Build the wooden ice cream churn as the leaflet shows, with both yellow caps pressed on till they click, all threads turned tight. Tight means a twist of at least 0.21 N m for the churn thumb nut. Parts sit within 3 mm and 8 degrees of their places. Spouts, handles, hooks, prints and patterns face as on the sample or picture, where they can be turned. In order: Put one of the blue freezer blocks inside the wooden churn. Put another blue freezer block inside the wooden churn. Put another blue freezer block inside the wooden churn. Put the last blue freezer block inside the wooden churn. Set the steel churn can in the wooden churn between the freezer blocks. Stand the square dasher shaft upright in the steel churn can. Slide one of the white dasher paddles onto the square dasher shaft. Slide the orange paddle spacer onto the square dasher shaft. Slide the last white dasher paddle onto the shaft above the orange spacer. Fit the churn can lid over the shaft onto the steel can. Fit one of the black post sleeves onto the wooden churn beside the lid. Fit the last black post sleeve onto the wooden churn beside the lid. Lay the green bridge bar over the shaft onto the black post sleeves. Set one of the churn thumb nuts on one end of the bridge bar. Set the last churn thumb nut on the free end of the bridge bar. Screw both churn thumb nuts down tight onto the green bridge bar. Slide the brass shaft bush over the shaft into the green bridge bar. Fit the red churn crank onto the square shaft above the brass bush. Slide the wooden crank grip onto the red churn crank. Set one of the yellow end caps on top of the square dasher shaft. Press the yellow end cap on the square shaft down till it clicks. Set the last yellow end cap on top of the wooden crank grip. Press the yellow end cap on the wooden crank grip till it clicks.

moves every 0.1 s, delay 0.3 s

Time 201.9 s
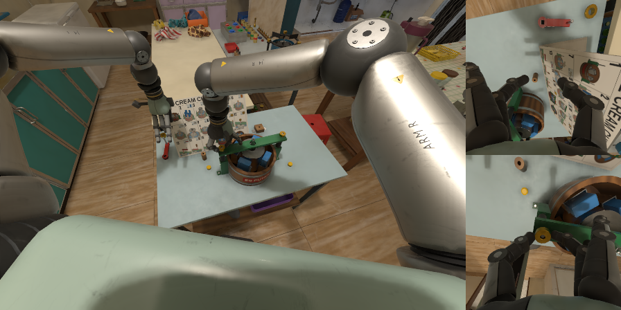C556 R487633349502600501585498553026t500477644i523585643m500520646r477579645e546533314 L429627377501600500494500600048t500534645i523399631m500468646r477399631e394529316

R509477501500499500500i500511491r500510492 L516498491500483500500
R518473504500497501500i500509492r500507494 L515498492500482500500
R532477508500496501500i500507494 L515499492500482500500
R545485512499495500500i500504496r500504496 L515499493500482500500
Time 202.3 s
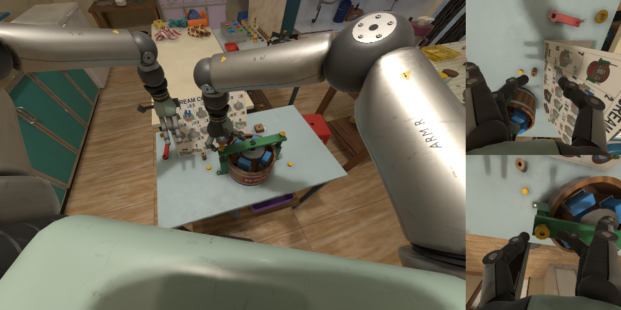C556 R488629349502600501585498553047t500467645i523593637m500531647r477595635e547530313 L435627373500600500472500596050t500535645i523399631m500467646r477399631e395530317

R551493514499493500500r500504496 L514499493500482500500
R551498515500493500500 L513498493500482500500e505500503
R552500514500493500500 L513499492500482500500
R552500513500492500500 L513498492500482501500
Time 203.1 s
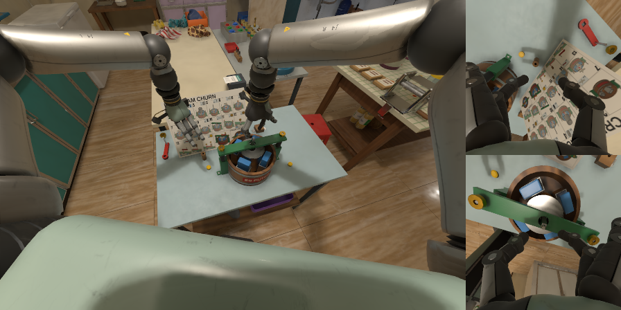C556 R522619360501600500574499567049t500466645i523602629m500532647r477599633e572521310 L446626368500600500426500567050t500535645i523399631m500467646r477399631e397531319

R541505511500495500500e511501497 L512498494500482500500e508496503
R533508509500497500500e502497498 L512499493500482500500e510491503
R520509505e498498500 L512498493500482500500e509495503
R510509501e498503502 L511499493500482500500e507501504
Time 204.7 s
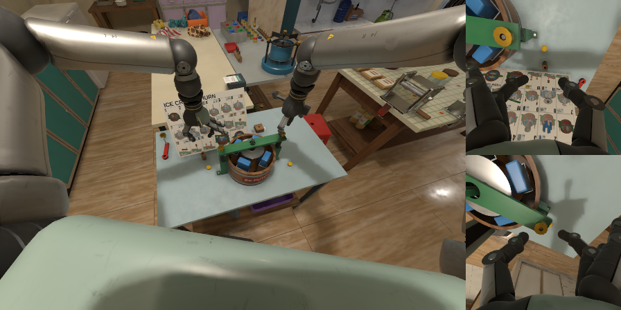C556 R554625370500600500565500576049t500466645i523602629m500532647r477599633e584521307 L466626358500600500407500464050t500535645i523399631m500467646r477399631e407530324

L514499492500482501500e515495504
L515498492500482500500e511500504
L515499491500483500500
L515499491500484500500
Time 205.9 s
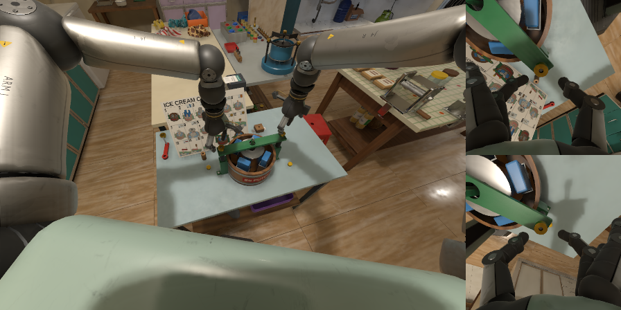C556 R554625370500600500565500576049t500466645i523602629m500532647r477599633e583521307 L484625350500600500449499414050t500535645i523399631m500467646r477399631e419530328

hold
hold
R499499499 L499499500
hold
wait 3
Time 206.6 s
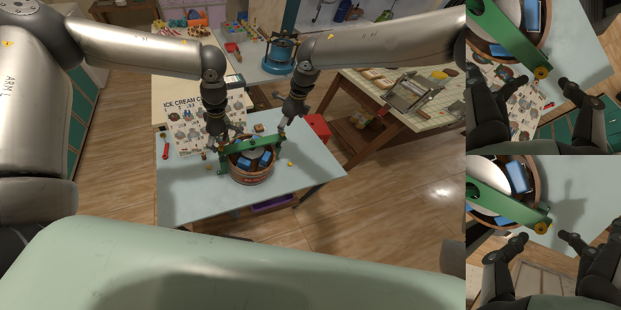C556 R554625370500600500565500576049t500466645i523602629m500532647r477599633e583521307 L484625350500600500449500414050t500535645i523399631m500467646r477399631e419530328

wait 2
R499504497500499500500t500504500m500496500 L503506499501500500500t500497500i500498498m500503500r500498498
R499508496501498500500t500505500m500495500 L506513500t500495500m500505500
R500512496t500505500m500495500 L504515500
R500514497500499500500t500503499m500495499r500504497 L502512499t500495500m500504500r500498498
R499512498t500510498i500497503m500486496r500502499 L501506499t500494499i500498498m500508498r500499499
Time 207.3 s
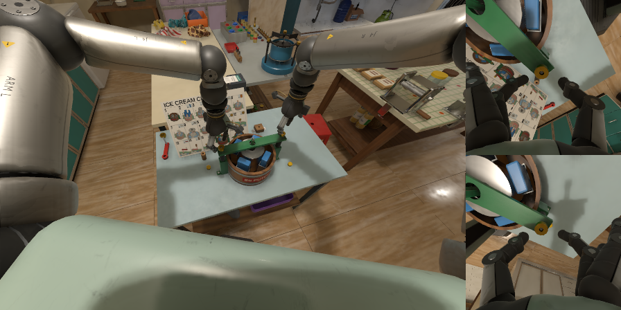C556 R553626370500600500564500576048t500466645i523602629m500532647r477599633e583521307 L485626350500600500449500414049t500534645i523399631m500468646r477399631e420531329

R499507498t500501500i500501500m500498500r500504497 L500502498500500499500t500499500m500501500r500498498
R500502498t500500501m500503501 Lt500496499m500505499r500498498
Ri500501499 Lt500500501i500496496m500498501r500496497
Li500496496
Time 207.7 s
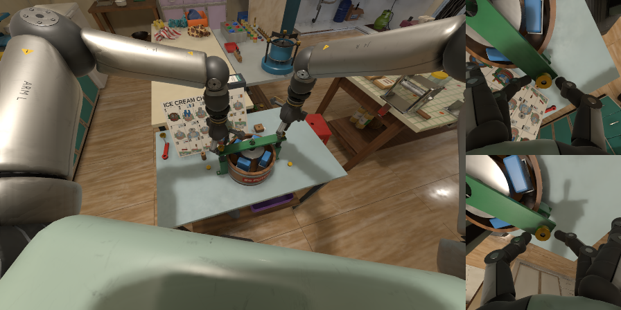C556 R553632369500600500563500578034t500472644i523602629m500524646r477601631e583524308 L486632350499600500449500414037t500529645i523400632m500474646r477400631e421534330

Lr500498498
Rt500502500m500498500 Lt500498500i500497497m500501501
Rt500506500m500495500 Lt500495499m500504500
Lt500494500m500505500
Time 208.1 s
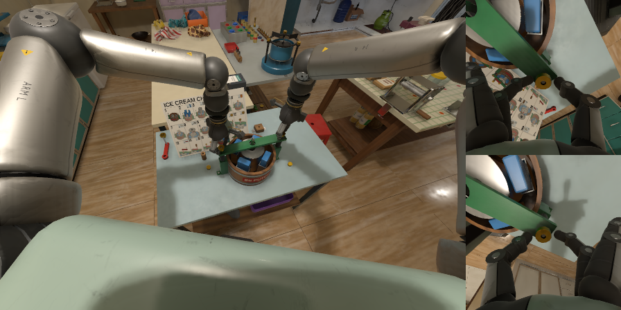C556 R553632369500600500563500578036t500472645i523601631m500526646r477602629e584524308 L486632350500600500449500414035t500527645i523400632m500475646r477398630e421534330

Rt500506500m500495500 Lt500495500m500505500
Rt500506500m500495500 Lt500495500m500505500
Rt500501500m500495500 Lt500499500m500502500
Rt500510496i500501499m500485495r500498502 Lt500489496i500498498m500516494r500502502
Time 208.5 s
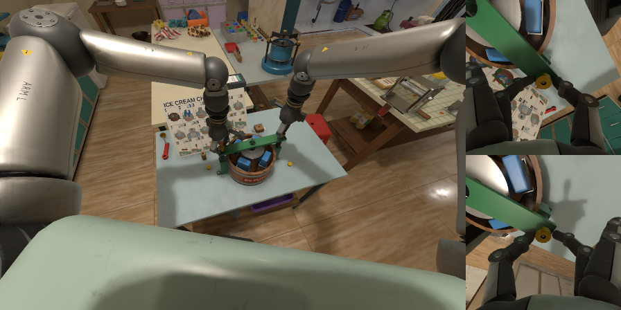C556 R553632369500600500563500578028t500476645i523600631m500522646r477603629e584524308 L486632350500600500449500414028t500524645i523401632m500478647r477398629e421534330

Rt500520491i500498502m500472486r500494505 Lt500480491i500501501m500530485r500506505
R500500499500502500500t500524489i500495504m500467483 L500499499500502500500t500475489i500504503m500535481
R500499499500512500500t500521491i500493505m500471486r500494505 L499499499501511500500t500477490i500505504m500532483r500506505e505496500
R500499499500524500500i500493505r500494505 L499498500501523500500t500477490i500506504m500533484r500506505
R500499499501537500500t500515494i500493505m500479491r500494505 L500498500500537500500i500506504m500532484r500507505
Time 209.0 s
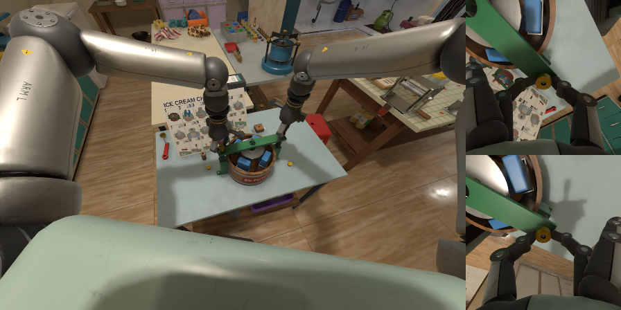C556 R553632369500600500563500577022t500479645i523599633m500519646r477599632e584524308 L486632350500600500449500414021t500521644i523403634m500482646r477401632e421534330

R500499499501547500500t500508497i500493504m500488496r500493505 L500498500500547500500i500505503r500507505e506491499
R500499499500551501500t500510496i500493504m500485494 L500498500500551500500i500506504
R500499499500551501500t500513495i500495503m500481492 L500498500501551499500t500478491i500506504m500531485r500505503e507490498
R500500498500552500500t500517494i500494503m500477490r500498501 L500498500501552499500i500505503r500503502
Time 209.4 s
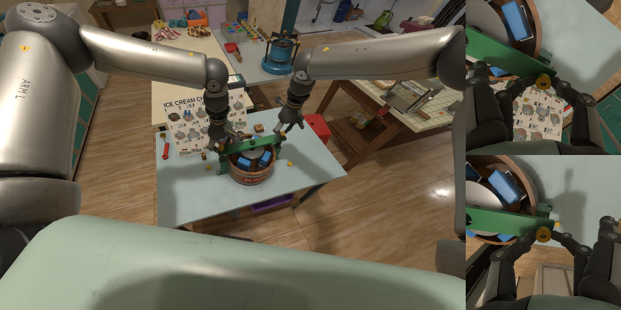C556 R553633369500600500590499543022t500479645i523590639m500519646r477593637e586527308 L486632350500600500418500443021t500520644i523410639m500482646r477408638e422532330

R500500498500552500500t500519492m500473487r500498501 L501498500500552500500i500502501m500530485r500503502
R500500498500552501500t500522491m500471486r500497501 L501498500500552500500e509489498
R500500498500551501500t500522490i500496501m500469484r500497502 L501498500501551499500t500479491i500501500r500501500
R500499498500552500500i500497501r500496502e498506502 L501498499501552499500
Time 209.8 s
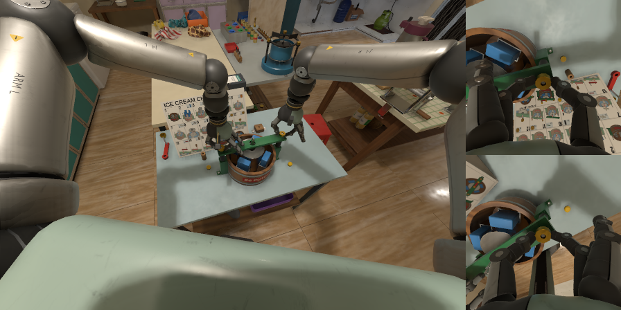C556 R553633369500600500594500467022t500479645i523583643m500518646r477588641e589533309 L486632350500600500401500517021t500520644i523416643m500482646r477413641e423527328

R500499498500552500500m500470485r500496502e496501502 L501498499500552500500i500502501
R500499498500552500500e497500502 L502498499500553500500i500503502r500503502e506495499
R501499498500551501500t500522490r500497501e497502502 L502498499501552499500i500504502m500530486r500505502
R500499497500552501500e497502502 L502498499500552499500i500502501r500504502e500502501
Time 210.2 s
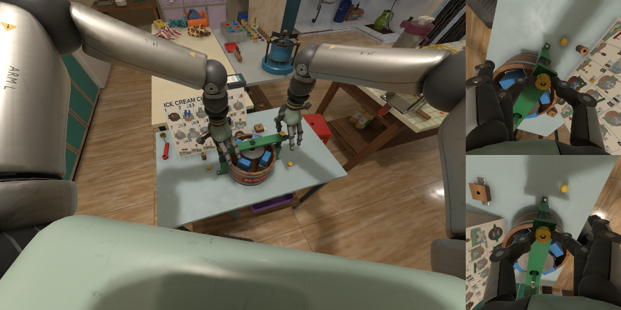C556 R553632369500600500543500410021t500479644i523578645m500518645r477584643e591537309 L485632349500600500441500581021t500520644i523417643m500482646r477415642e425523327

R500499497500552500500m500469484r500497501e497502502 L501498498500552500500e501505502
R500499497500551500500e495499502 L501498498500551500500i500501500r500503501
R500499497500552500500 L501498498501552499500e501502501
R500499497500552501500e496501502 L501498498501551499500t500480492m500529486
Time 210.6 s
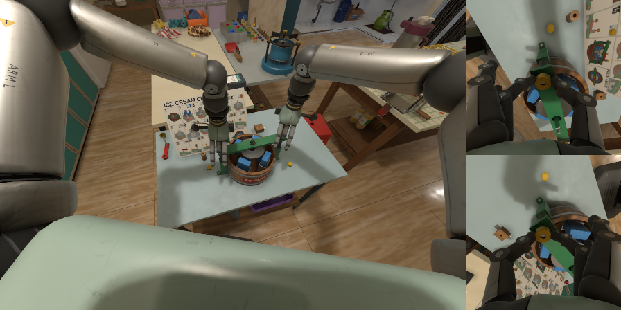C556 R553633369500600500467500406021t500479644i523578645m500518645r477580644e591537309 L485632350500600500515500599021t500520644i523420645m500482646r477419644e426521326

R499499497500552501500 L501498498500552500500i500501500e500505502
R499499497500551500500e496502502 L501498498500551500500
R499499497500552500500e496503502 L500498498500552499500e502499500
R499499497500552500500e496501502 L500498497500552499500e501502501
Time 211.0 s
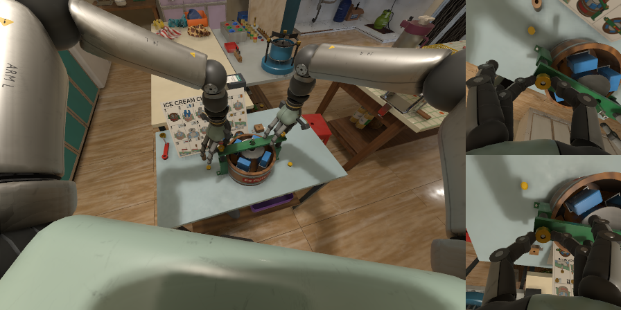C556 R553633369500600500410500457021t500479644i523578645m500518645r477578645e591537309 L485632350500600501580499560021t500520644i523422645m500482646r477422645e426521326

R499499498500552501500e496501502 L500498498500551500500
R499499498500551501500e496500502 L500498498501551500500e501504502
R499499498500551501500t500523490e498502501 L499498498501551500500
R499499498500551500500m500468484e496502502 L499499499500551499500t500481492m500528487
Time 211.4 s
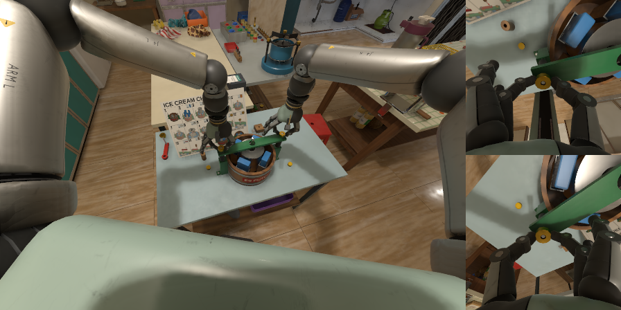C556 R553633369500600500406500534020t500480644i523578645m500518645r477578645e590537309 L486632350500600500599500486021t500520644i523423645m500482646r477422645e426521326

R499499498500552500500e496503502 L499498499500549500500
R499499498500552500500e496502502 L499498499500539500500
R499499498500550501500 L499498499500527500500
R499499498500539500500e500506501 L499498500500514500500
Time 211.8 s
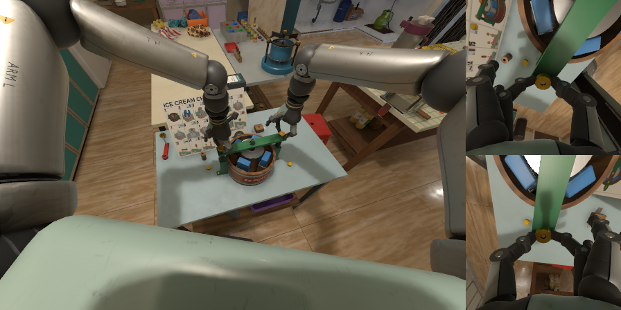C556 R553633369500600500457500590020t500480644i523578645m500518645r477578645e590537309 L486632350500600501560500420021t500520644i523423645m500482646r477422645e427520326

R499499498500527500500
R499499499500514500500
R499499499
hold
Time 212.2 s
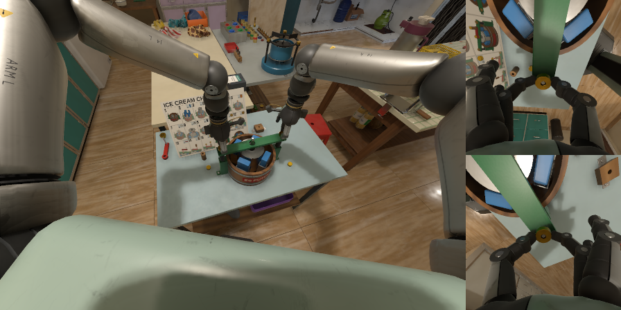C556 R553633369500600500521500598020t500480644i523578645m500518646r477578645e591539309 L486632350500600500530500405021t500520644i523423645m500482646r477422645e429517325

R499499499500500500500t500521491m500469484 L499498500500500500500
hold
hold
Rt500516494m500476490 Lt500486494m500521491
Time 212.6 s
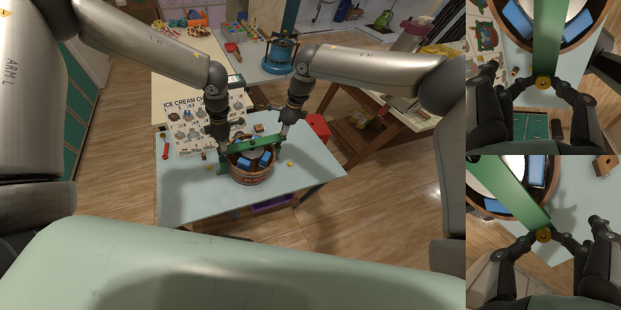C556 R553633369500600500529500596020t500480644i523578645m500518646r477578645e591540309 L486632350500600500530500405021t500520644i523423645m500482646r477422645e429517326

R499499499500499500500t500506498m500491497 L498498500500498500500t500495499m500507498
R499499499500497500500t500499500m500500501 L498498500500496500500t500501500m500499500
R499499499500493500500m500501500 L499499499500492500500
R499500499500484500500 L499499499500484500500m500499500
R499500499500475500500t500500499m500500499 L499499499500475500500t500500499
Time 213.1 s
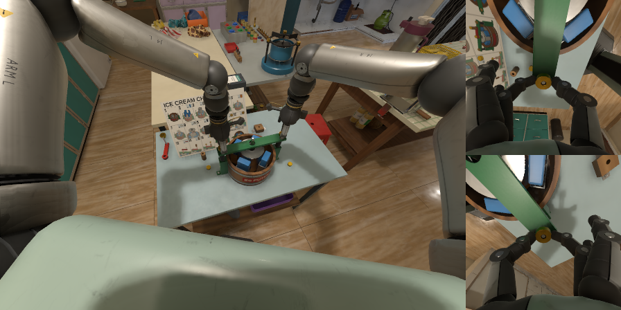C556 R553633369500600500528500596022t500479644i523578645m500519646r477578645e591540309 L486632350500600500531500405023t500522645i523423645m500481646r477422645e429517326

R499499499500463500500t500498500m500502500e493491501 L499499499500462500500t500502500m500498500
R500499499501453499500t500497500m500502500 L499499498500452500500t500504500m500497500
R500499499501448499500m500502500 L500500498500449500500t500504500
R500499498500448500500i500506497r500506497 L500500498500449500500t500502500i500492496m500498500r500492496
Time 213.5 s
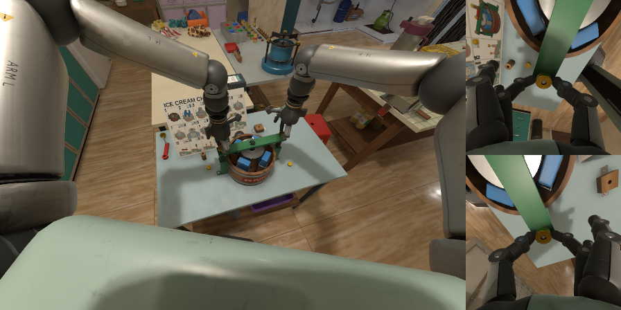C556 R553633369499600500499500600026t500477644i523578645m500521646r477578645e591539309 L486632350500600500558500419026t500523645i523423645m500479647r477422645e428519326

R500498498500448500500i500513493m500502500r500515492e491489501 L500500498500448501500i500486492m500498500r500484491
R500499498500447499500t500499500i500514492r500517490 L500499498500447501500i500486492r500483490
R500499498500447499500t500499500i500513492r500515490e494495501 L500499498500447500500i500487492r500485490e497509502
R500499498500447500500i500511493r500510492e497502502 L500499498500447500500i500490493r500490492
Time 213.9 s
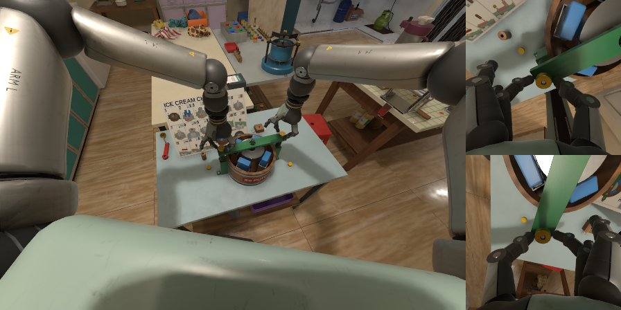C556 R553633369500600500429500570030t500475644i523581643m500523646r477581643e589534309 L486632350500600500598500482032t500526645i523419643m500477647r477418643e424524328

R500499499500448500500i500509494r500507494 L501499498500447500500i500491494r500493495
R500499499500448500500i500506495e497502502 L501500499500447501500i500493495
R500499498500447499500t500499500i500503497r500503498 L500500499500447501500
R501500498500448499500i500503497e499503501 L500499498500448500500r500499499
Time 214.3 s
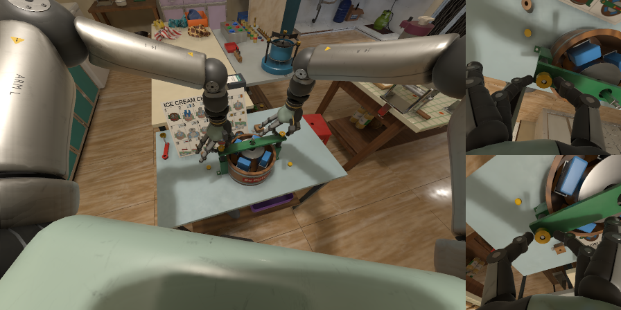C556 R553633369500600500400500498032t500474644i523598633m500524646r477599632e588530309 L486632350501600501581499558033t500526645i523403634m500475647r477401632e423528329

R500499498500447500500e500505501 L500499498500448500500i500499499e500503501
R500500498500447500500 L500499499500448500500e504498500
R501499499500448500500e498501501 L501499499500447500500
R501499498500448499500e499504502 L501499499500447500500e503502501
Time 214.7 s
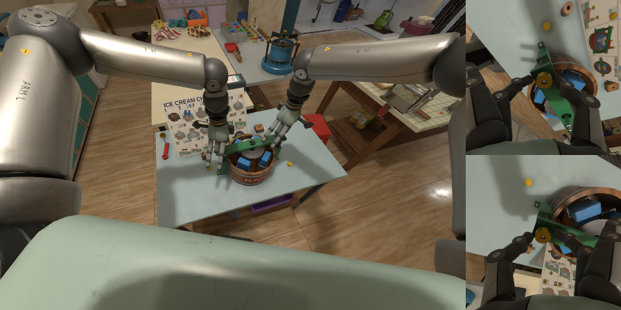C556 R553633368500600500432500427033t500474644i523599632m500524646r477603629e587530309 L486632349500600501514499599033t500526645i523399631m500475647r477398630e421534329

R500500498500448499500i500504496e498503502 L500500500500448501500e504498500
R500499499500447500500e498502501 L500499499500447501500
R500499499500447500500e498502501 L501499499500447500500e501502501
R501499499500448500500e498502501 L500499499500448500500e502500501
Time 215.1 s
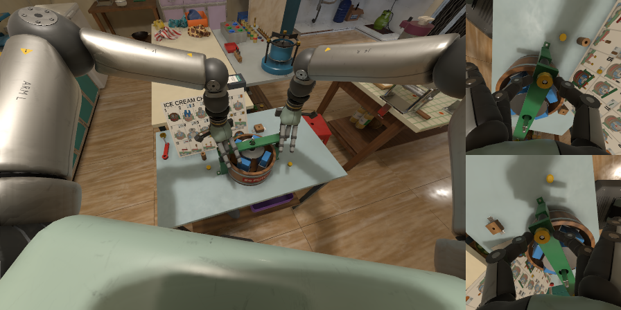C556 R553633368500600500505500400033t500473644i523600632m500524646r477603629e588530309 L486632350500600501439499579033t500526645i523399630m500475647r477398629e421533330

R501499499500447500500e498503502 L500499499500448500500
R500499499501447500500e497501501 L500499499500447500500e501501501
R500499500501448500500e498502501 L499500499500447500500e502498500
R500499499500450499500 L500499499500450500500
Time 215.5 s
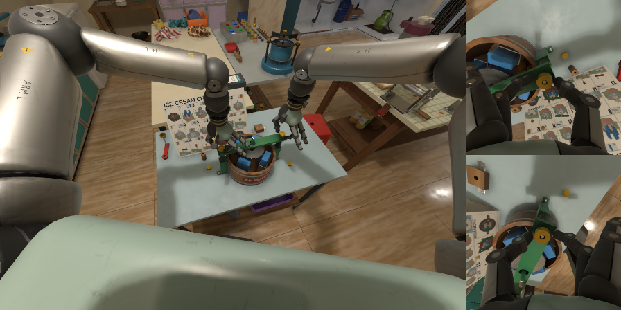C556 R553633368500600500575500434033t500473644i523600632m500524646r477603629e587530309 L486632350500600501401500512033t500526645i523399630m500475647r477398629e421533330

R500500498500460499500e497503502 L500499499500461500500
R499499499500473500500 L499499499500473500500e501499500
R500500499500486500500 L500499499500486500500
L500499499500495500500
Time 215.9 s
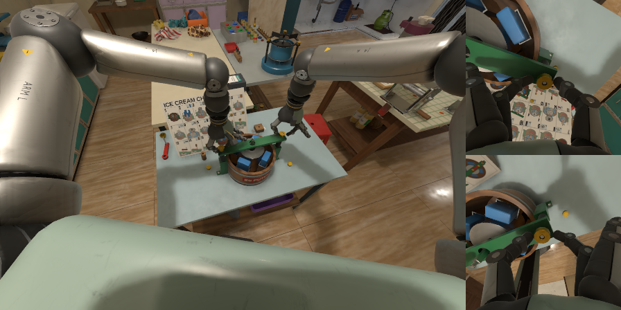C556 R553633369500600500600500504033t500473644i523600632m500524646r477603629e587529309 L486632350500600501420501440033t500526645i523399630m500475647r477398629e421534330

hold
hold
Rt500501500i500503498m500499500 Lt500498500m500502500
Rt500504500m500496500 Lt500495500m500505500
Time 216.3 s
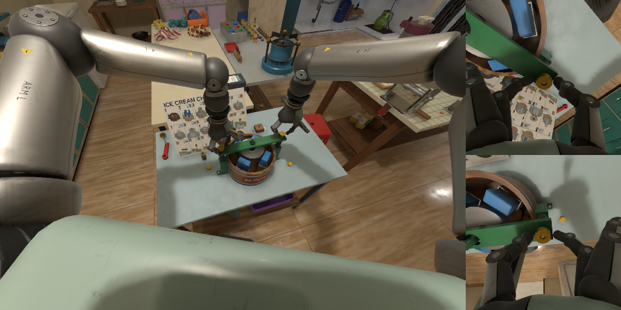C556 R553633369500600500597500522033t500473644i523600632m500524646r477603629e587529309 L486632350500600501433501426033t500526645i523399630m500475647r477398629e421534330

hold
Rt500504500m500496500 Lt500495500m500505500
Rt500504500m500496500 Lt500498500m500504500
Rt500504501m500496501 Lt500494498i500500499m500509497r500502502
Rt500499500m500499500 Lt500486494i500502502m500522490r500506505
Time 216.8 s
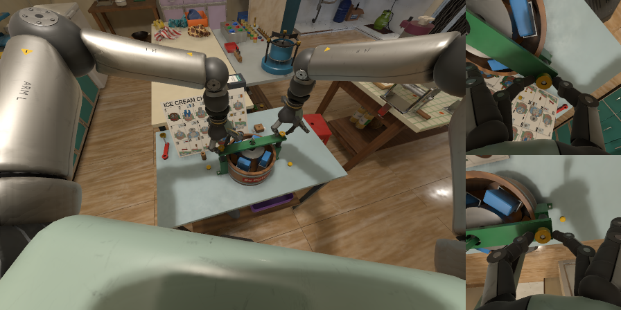C556 R553633369500600500598500522028t500476644i523602630m500522646r477603629e587529309 L486632350500600501433501426027t500523645i523399630m500479647r477398629e421534330

Rt500510497i500497502m500484494r500498501 Lt500479491i500505504m500530484
R501499499500502500500t500519491i500494505m500471485r500495504 L500499499500502500500t500480492i500506505m500528486r500506505
R500499498500511500500t500522490i500494505m500468483r500494505 L501498499500512500500t500479491i500507505m500529485r500506505
R500499498500524500500t500522491i500494505m500470485r500494505 L501498499500524500500t500478491i500507505m500530485r500507505
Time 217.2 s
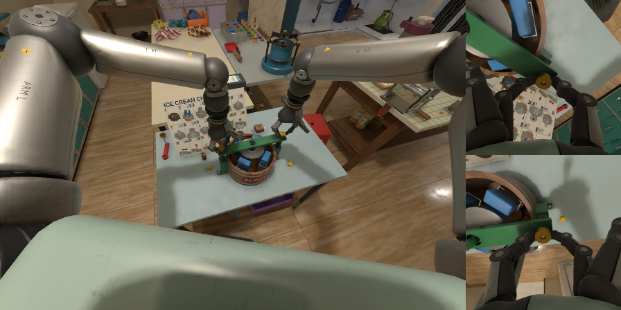C556 R553633369500600500598500522023t500478645i523602629m500519647r477603629e587529309 L486632350500600501433501426021t500521644i523401632m500482646r477399631e421534330

R500498498500538501500i500494505r500494505 L501498499501537500500r500507505e505491499
R500498498500548501500i500493505r500493505 L501498498501548499500t500479491i500506503r500507504
R500499498500553500500t500520492i500493504r500493504 L501498499500553499500i500505503r500507504
R500499498500553500500i500493504m500471486r500493504 L501498499500553500500i500505503m500529486r500506503e506488498
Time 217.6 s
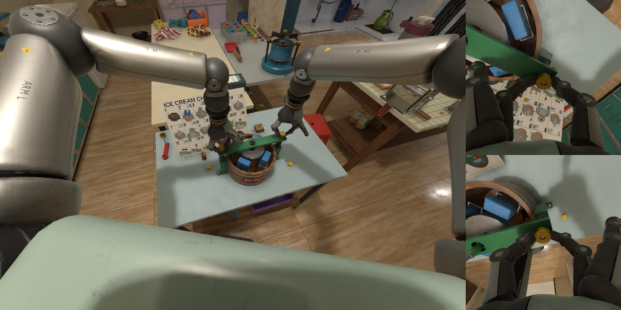C556 R553633368500600500600500504019t500480644i523596634m500517646r477597634e588531309 L486632350500600500420500440020t500520644i523408638m500483645r477407637e422533330

R500499498500554500500t500519492i500493504m500472486r500493504e500509502 L501498499501553500500i500506503r500506503
R500499498500554500500i500493504m500473487r500493504 L501498499501553500500i500504502r500505503
R500499498500553500500i500493504r500493504e499504501 L501498499500553500500t500480492i500503501r500505502
R500499498500554501500t500519493e500501500 L501498499500554499500i500503501m500528486
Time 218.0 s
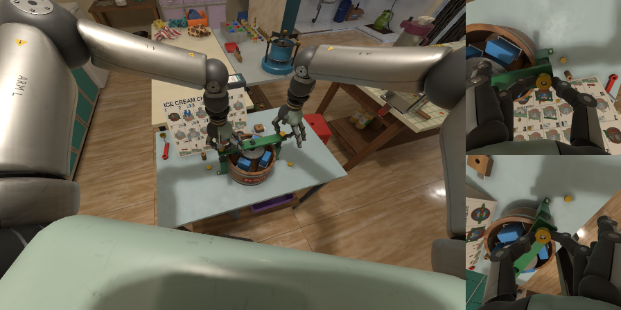C556 R553633368500600500575500434019t500480644i523588640m500517646r477588640e591536309 L486632350500600500401500512019t500520644i523414642m500483645r477415642e423528328

R500499497500555500500i500496502r500496502e496497501 L501498499500554499500
R500499498500555500500 L501498499501554500500i500503501m500528487r500501500e506494499
R500499498500554500500t500519492m500474488e497502501 L501498499501554500500e504499500
R500499498500554500500t500518493m500475489e497501501 L502498499500553500500
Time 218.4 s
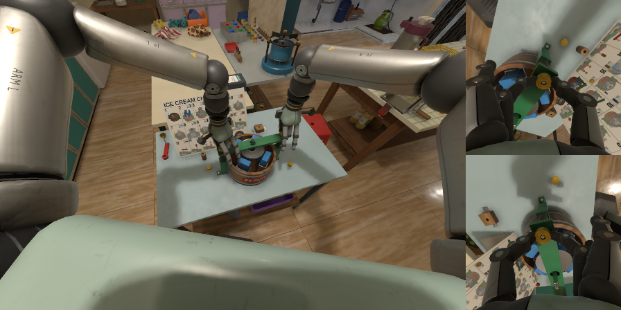C556 R553633368500600500503500400020t500480644i523580644m500517646r477581644e591538309 L486632349500600500440500580020t500520644i523420644m500483646r477421645e425523327

R500499498500554500500e497500501 L502498498500554500500e501502501
R500499498500554501500m500476489r500499500e497502502 L501498498500553499500t500482493m500527487
R500499498500554500500t500517494m500477490e498502502 L501498498500554499500e499503501
R500499498500554500500e497500501 L501498498501554500500t500483493m500526488
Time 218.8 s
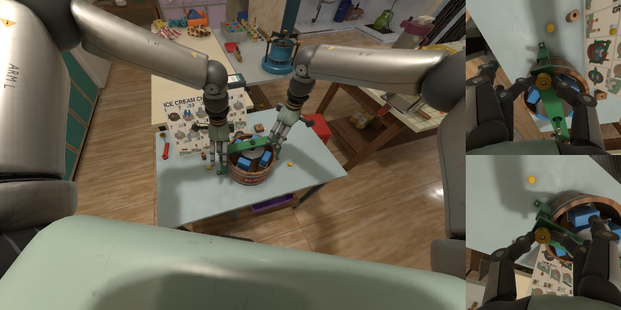C556 R553633368500600500428500430020t500479645i523578645m500517646r477579645e591537309 L486632349500600500517500599020t500520644i523422645m500483646r477422645e427521326

R500499498500554500500t500516494e497502501 L501498498500553500500e501504502
R500499497500554500500e498502501 L501498498500553500500m500525488
R500499498500554501500m500478490e498503501 L501498498500554499500e502500500
R500499498500553501500m500478491e497500501 L501498498500553499500e499504501
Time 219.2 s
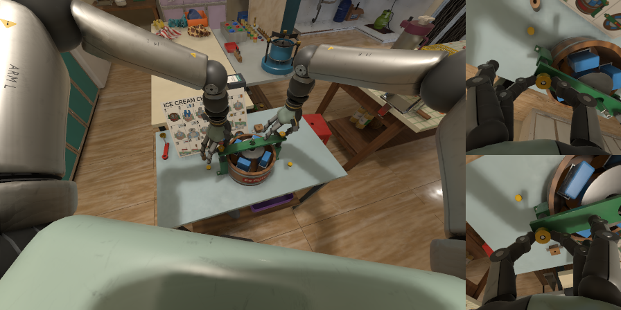C556 R553633369500600500400500505020t500479645i523578645m500517646r477578645e591537309 L486632349500600501583500556020t500520644i523422645m500483646r477422645e427521326

R500499497500555500500t500515494m500479491 L501498498500554499500
R500499498500554500500e497502502 L501498499500554499500e501503502
R500500498500553501500 L501498499500553500500
R500499498500552500500e500507501 L501498499501551500500
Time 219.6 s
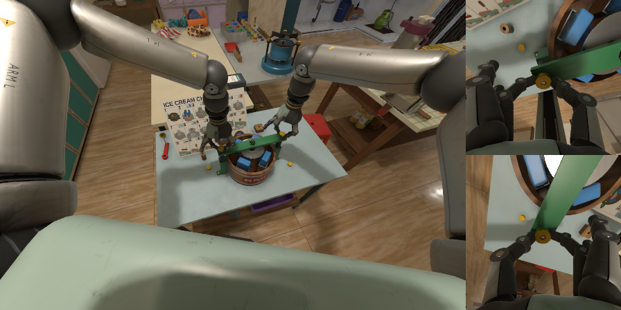C556 R553633369500600500435500576020t500480645i523578645m500517646r477578645e590537309 L486632350500600500598500478020t500520644i523422645m500482646r477422645e426521326

R500499498500541500500 L501498499501540500500
R500500498500527500500 L500498499500527499500
R500499498500514500500 L500498499500514499500
L500498499500504500500
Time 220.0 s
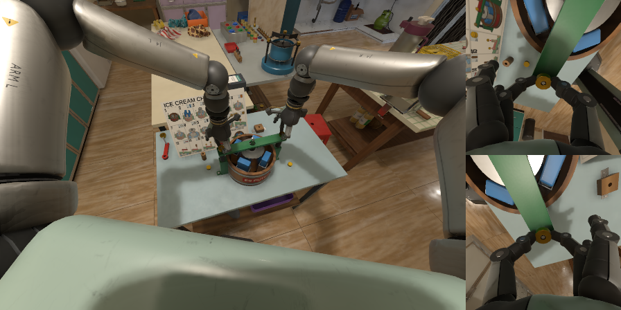C556 R553633369500600500511500599020t500480644i523578645m500518646r477578645e591540309 L486633350500600501552501415020t500520644i523422645m500482646r477422645e428520326

hold
R500499498500500500500
hold
hold
